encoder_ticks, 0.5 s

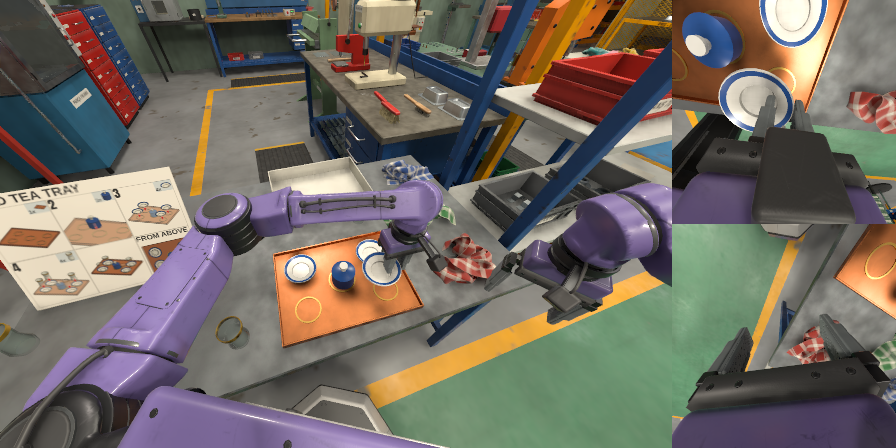R joints 158 79 40 131 69 118 -145, 361 -299 991, 0 0 -100, 45 89 0, 94. L joints 90 5 94 86 -52 -116 144, 446 -81 914, 0 0 -100, 42 -91 0, 26. Torso joints 681. Base. Head 10 48. Camera 128 13 1395, 66 11 -74, 17 -99 0
3844,2947,2500,3543,2835,3394,398,94,3069,2106,3123,3021,1459,728,3687,26,681,0,0,2048,2157,2593

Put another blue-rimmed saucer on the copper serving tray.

3841,2950,2497,3545,2832,3388,401,94,2991,2034,3107,2936,1355,773,3624,23,685,0,0,2048,2157,2593
